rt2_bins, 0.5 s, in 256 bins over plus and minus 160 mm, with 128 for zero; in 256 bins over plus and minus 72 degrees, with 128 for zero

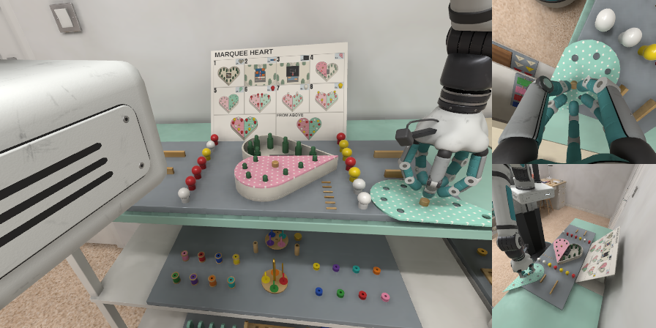R 552 -339 869, -1 1 -100, 99 -17 -1, 26, tips 0 -21 147, 20 -7 146, 12 16 146, -12 17 146, -20 -6 146. Base. Camera 58 -228 1179, 75 42 -52, 45 -89 -8

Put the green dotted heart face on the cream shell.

0 128 127 123 128 128 128 213 128 128 128 128 128 128 128 128 128 128 128 128 128 128 128 128 128 128
